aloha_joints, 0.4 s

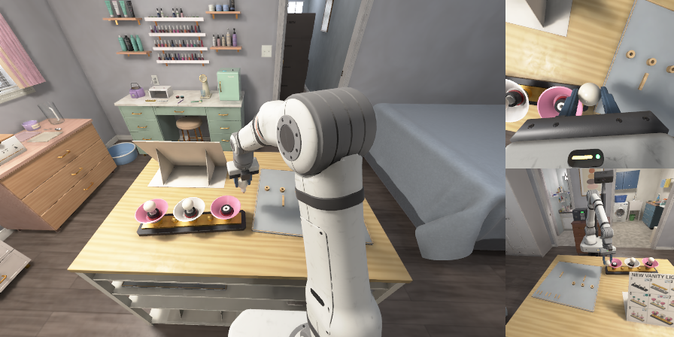R joints -23 22 106 -2 41 7, 565 212 986, 20 6 -98, 31 -95 1, 41. Torso joints 471. Base. Camera 9 153 1514, 78 2 -63, 3 -100 0
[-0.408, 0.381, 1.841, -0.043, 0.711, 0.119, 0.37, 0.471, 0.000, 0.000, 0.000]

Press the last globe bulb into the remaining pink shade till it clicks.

[-0.598, 0.292, 2.026, -0.439, 0.479, 0.837, 0.28, 0.471, 0.000, 0.000, 0.000]
